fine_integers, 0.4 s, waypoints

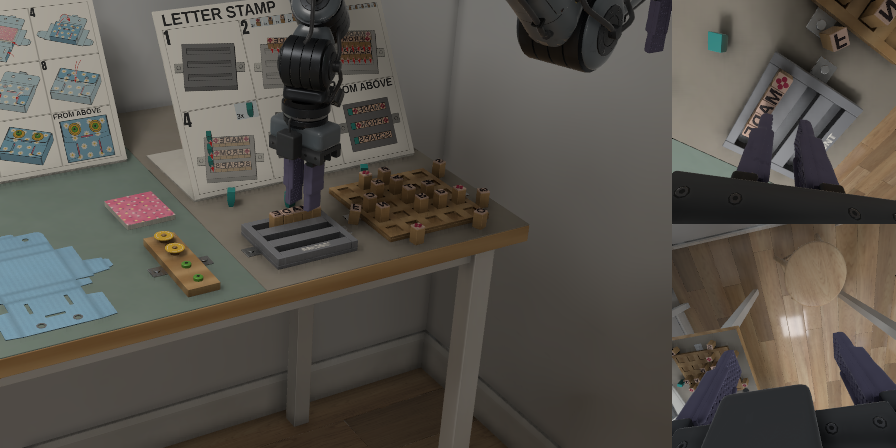R 617 -31 317, 0 0 -100, 0 -100 0, 94. L 191 246 65, 0 0 -100, 37 -93 0, 24. Base. Camera -544 -1035 794, 47 75 -46, 86 -50 5
61680,-3105,31657,31412,1,-2,9400,19099,24585,6453,30838,5836,42,2382,0,0,0

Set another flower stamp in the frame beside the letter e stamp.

61708,-3115,31671,31416,0,0,9400,28839,19024,6456,26388,17140,53,2381,-10,4,0
